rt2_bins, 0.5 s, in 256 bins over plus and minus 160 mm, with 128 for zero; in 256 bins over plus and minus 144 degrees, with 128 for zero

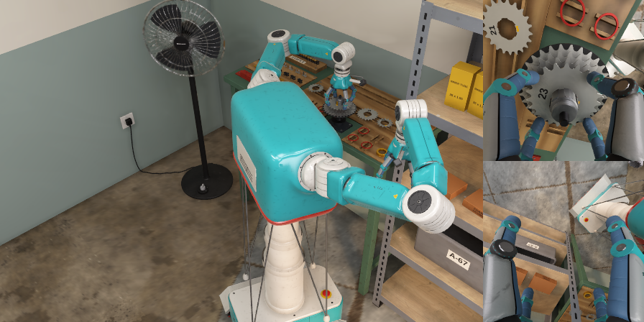R 254 -298 260, 0 0 -100, 0 100 0, 126, tips 0 -73 123, 72 0 123, 0 72 123, -72 0 123. L 376 307 114, 0 0 -100, -6 -100 0, 80, tips 0 46 123, 48 0 123, 0 -47 123, -48 0 123. Base. Camera -471 -1231 1263, 20 74 -64, 95 -31 -7

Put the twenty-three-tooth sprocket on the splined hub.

0 128 128 128 128 128 128 0 128 128 128 128 128 128 128 128 128 128 128 128 128 129 123 128 128 128 123 128 140 130 144 128 131 128 112 131 112 128 131 128 128 128
